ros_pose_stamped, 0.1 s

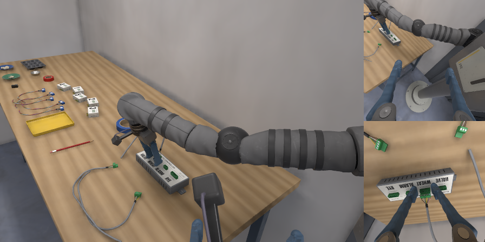R 673 -391 60, -19 -25 -95, 81 -59 -1, 39. L 358 77 350, -15 -83 -53, -97 2 24, 124. Camera 398 337 680, 20 -84 -51, -96 -27 6
right_pose: {position: {x: 0.6729, y: -0.3912, z: 0.0601}, orientation: {x: 0.880, y: 0.448, z: -0.144, w: 0.067}}
right_gripper: {position: 0.0391}
left_pose: {position: {x: 0.3582, y: 0.0773, z: 0.3499}, orientation: {x: 0.652, y: -0.585, z: 0.255, w: 0.409}}
left_gripper: {position: 0.1240}

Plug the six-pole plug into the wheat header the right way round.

right_pose: {position: {x: 0.6736, y: -0.3898, z: 0.0651}, orientation: {x: 0.878, y: 0.450, z: -0.146, w: 0.068}}
left_pose: {position: {x: 0.3582, y: 0.0771, z: 0.3500}, orientation: {x: 0.652, y: -0.585, z: 0.255, w: 0.409}}
